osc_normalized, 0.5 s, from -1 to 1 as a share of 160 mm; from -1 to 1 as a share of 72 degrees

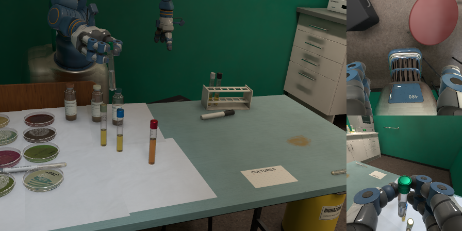R 62 -663 265, 42 -89 -20, -90 -43 0, 10, tips 0 -18 115, 15 15 116, -16 15 117. L 447 -6 125, 0 0 -100, 0 -100 0, 115, tips 0 72 116, 15 -71 117, -15 -71 117. Camera -113 -1577 513, 34 84 -41, 94 -34 8

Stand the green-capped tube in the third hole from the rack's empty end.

[0.753, -0.023, 0.045, -0.001, 0.000, -0.166, 1.00, 0.000, 0.000, 0.000, 0.000, 0.000, 0.000, 0.000, 0.000, 0.000, 0.000, 0.000, 0.000, 0.000, 0.000, 0.000, -1.00, 0.000, 0.000, 0.000, 0.000, 0.000, 0.000, 0.000, 0.000, 0.000]
